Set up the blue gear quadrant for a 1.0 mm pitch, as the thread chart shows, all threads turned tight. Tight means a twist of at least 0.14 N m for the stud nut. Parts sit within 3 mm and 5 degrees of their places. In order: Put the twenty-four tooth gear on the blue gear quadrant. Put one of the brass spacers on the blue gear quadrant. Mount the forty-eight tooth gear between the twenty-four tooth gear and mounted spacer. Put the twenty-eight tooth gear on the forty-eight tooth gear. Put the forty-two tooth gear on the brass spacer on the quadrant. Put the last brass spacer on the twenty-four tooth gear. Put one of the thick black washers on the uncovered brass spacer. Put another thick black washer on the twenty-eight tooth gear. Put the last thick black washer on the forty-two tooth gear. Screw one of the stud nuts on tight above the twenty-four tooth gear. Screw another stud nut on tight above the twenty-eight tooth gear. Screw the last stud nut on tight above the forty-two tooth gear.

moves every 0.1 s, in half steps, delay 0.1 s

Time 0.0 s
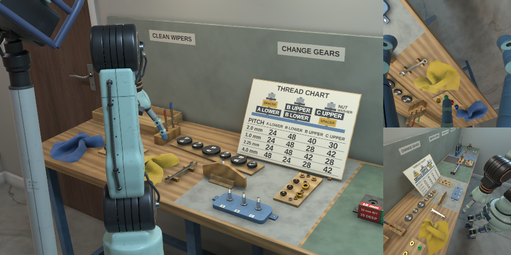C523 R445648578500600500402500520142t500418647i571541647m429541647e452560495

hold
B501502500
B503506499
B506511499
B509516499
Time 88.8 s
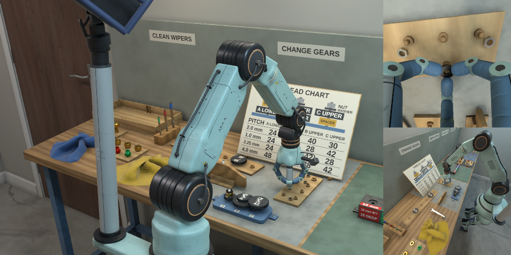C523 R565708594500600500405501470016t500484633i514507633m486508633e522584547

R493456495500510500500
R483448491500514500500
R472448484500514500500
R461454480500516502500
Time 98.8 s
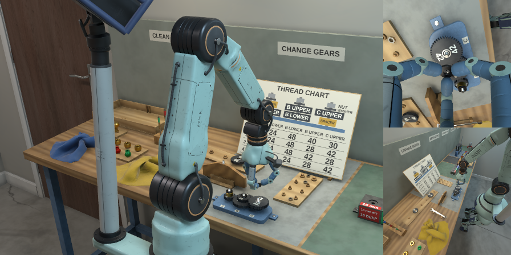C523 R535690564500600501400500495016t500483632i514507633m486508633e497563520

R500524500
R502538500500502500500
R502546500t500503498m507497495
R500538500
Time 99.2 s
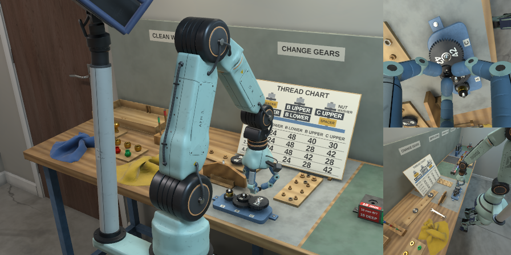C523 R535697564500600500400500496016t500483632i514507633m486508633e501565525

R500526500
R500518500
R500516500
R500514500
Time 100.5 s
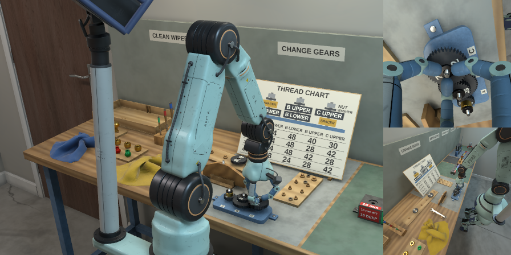C523 R535704564500600500400500497017t500483632i514507633m486508633e505568529

R500492500m496503500
R500480500t500501500i500501500m500501500
R504466503m501499500
R509456508500502500500m502499500
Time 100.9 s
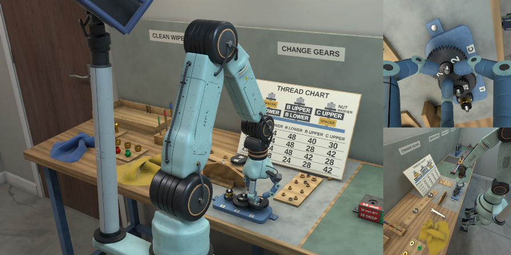C523 R536700564500600501400500496022t500481632i516509633m484510633e503566526

R523460519498504500500
R542468535498504500500
R559480550500506500500
R572488561500506500500
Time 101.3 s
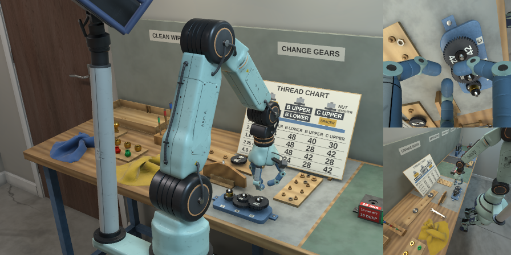C523 R544693571500600500400500499020t500482632i515509633m485509633e504567527

R575498564500506500500
R575504562500506500500
R575510562502506500500
R574518561502506498500
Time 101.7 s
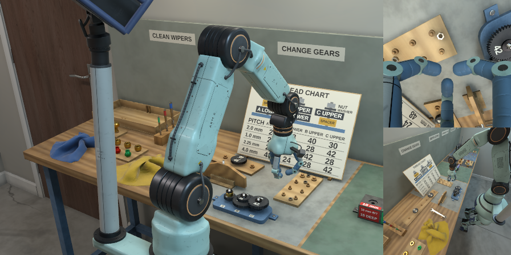C523 R561693585499600500400499504020t500482632i515509633m485509633e515575537

R574526561500506498500
R568530558500506498500
R559530550
R547528540502502498500
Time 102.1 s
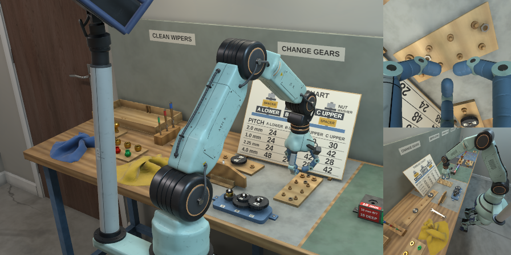C523 R576699597500600499400500508020t500482632i515509633m485509633e526586547

R531522527502502498500
R518514514
R507506505
R502502502500500500500
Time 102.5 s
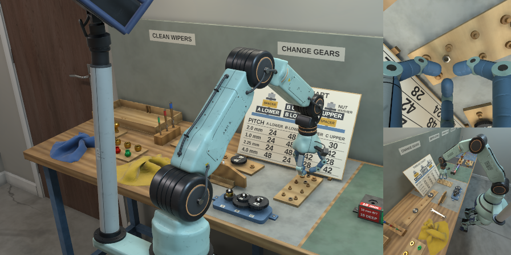C523 R581703601500600500400500509020t500482632i515509633m485509633e529591550

hold
R500500500
R500500500
R500510500
R498520502
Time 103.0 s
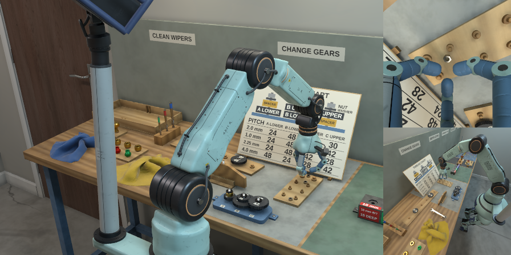C523 R581703601500600500400500509020t500482632i515509633m485509633e530592550

R498528502
R500534502
R500532500
R500526500
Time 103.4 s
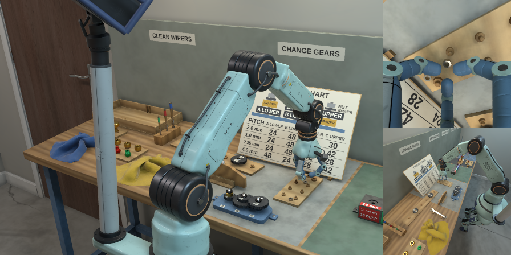C523 R580709602500600500400500509020t500482632i515509633m485509633e531595552

R500520500
R500516500t500504500i495497500m504497500
R500510500500502500500
Rt500504500m505497500
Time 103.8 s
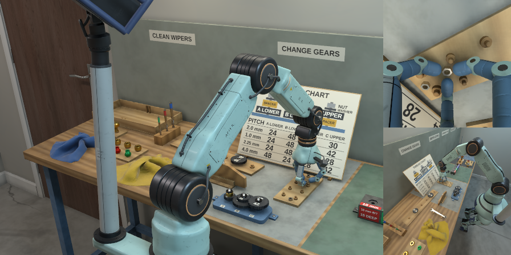C523 R580714601500600500400500509016t500484632i513508633m486508633e532597553

R500500500t500504500i495497499m505497499
Rt500502500i499500499m501500499
Rt500501499i497498498m503499498
Rt500502497i494497495m505497495
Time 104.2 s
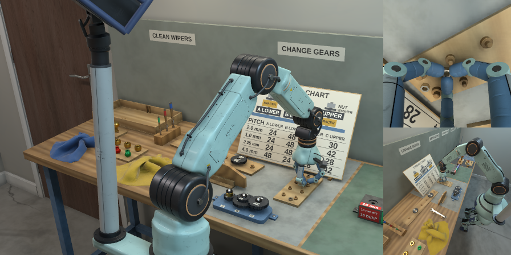C523 R580714601500600500400500509010t500487633i511506633m489506633e532597553

hold
Rt500504498m506496497
Rt500503499i496498498m504498498
hold
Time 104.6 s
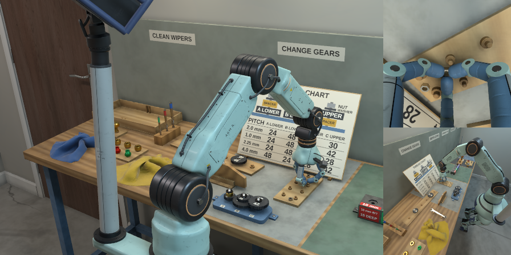C523 R580713601500600500400500509008t500487632i510505632m490506632e532597553

Ri495498498m504497498
R500496500
R500488500
R500484500
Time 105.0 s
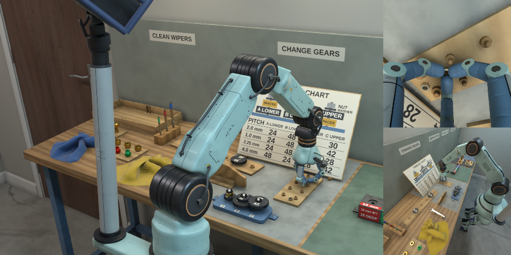C523 R580712601500600500400500509008t500487632i509505632m490505633e532596553

R500480500t500504498i495497497m505497497
R500474500500498500500
R498466500500496500500
R491452496500490500500
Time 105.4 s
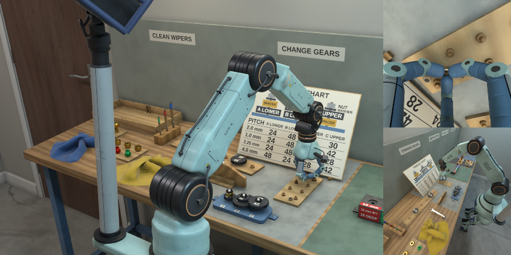C523 R580707601500600500400500508008t500487633i509505633m490505633e530593551

R481440494500486500500
R469442490500482500500
R458452486500480500500
R447462481500478500500
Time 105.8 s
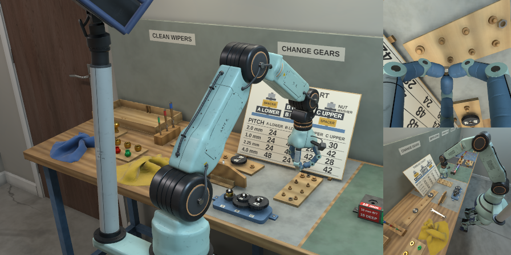C523 R574695599500600501400500495008t500487633i509505633m490505633e523584546

R435470477500474500500
R421482474498470502500
R414492471498466502500
R407498467500462502500
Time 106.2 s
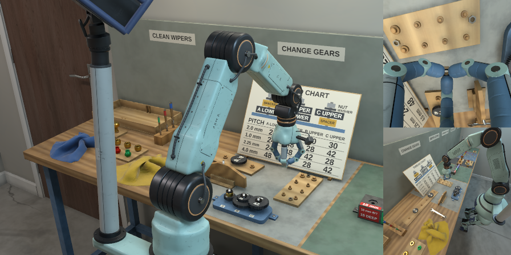C523 R557690594501600500404501473008t500487633i509505633m490505633e513575540

R403498467500458502500
R403500467500458500500
R403500467500456500500
R403500467500456502500
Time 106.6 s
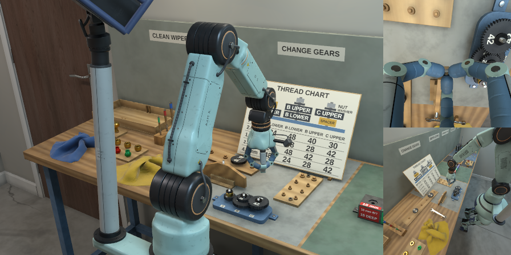C523 R536690587501600501417501444008t500487633i509505633m490505633e502568532

R404500469500458502500
R416500471500464502500
R431500476500470502500
R452500484498478502500
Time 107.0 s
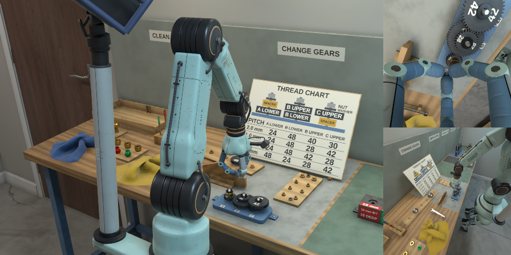C523 R517690581501600501436501423008t500487633i509505633m490505633e494564525

R471500490498486502500
R489500496500494502500
hold
hold
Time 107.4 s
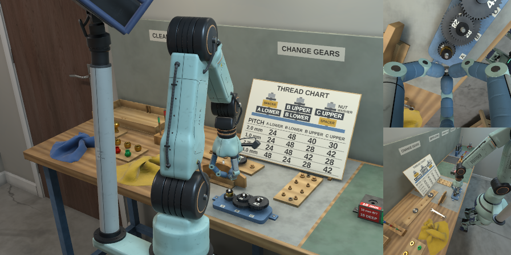C523 R513690579500600500441500419008t500487633i509505633m490505633e493563524

R500510500
R500522500500498500500t500504497i496496497
R500536500500494500500
R500544500500492500500
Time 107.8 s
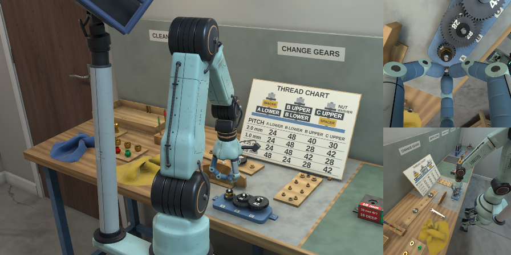C523 R513695579500600500443500418008t500487633i509505633m490505633e495565528

R500536500
R500524500
R500516500
R500512500
